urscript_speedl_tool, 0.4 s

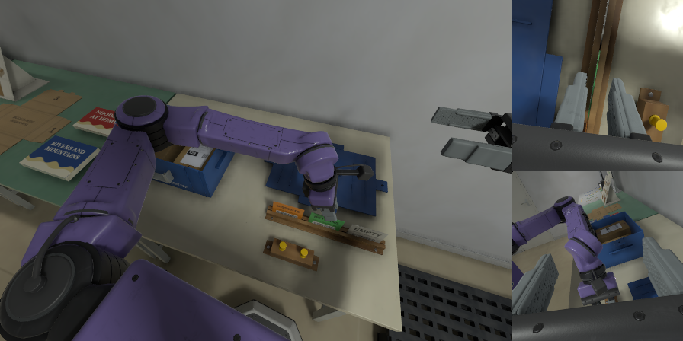R 313 237 268, -92 7 39, 40 14 91, 94. L 194 506 261, 39 91 -13, -32 0 -95, 26. Base. Head 25 52. Camera 615, 0 79 62, 100 0 0

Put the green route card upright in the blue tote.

speedl(in_tool([0.000, 0.000, 0.000, 0.00, 0.00, 0.00]), a=5) # right
rq_move(0) # right
speedl(in_tool([-0.031, 0.003, 0.069, 0.00, 0.00, 0.00]), a=5) # left
rq_move(185) # left
set_base([0.000, 0.000, 0.000])
set_head([0.00, 0.00])
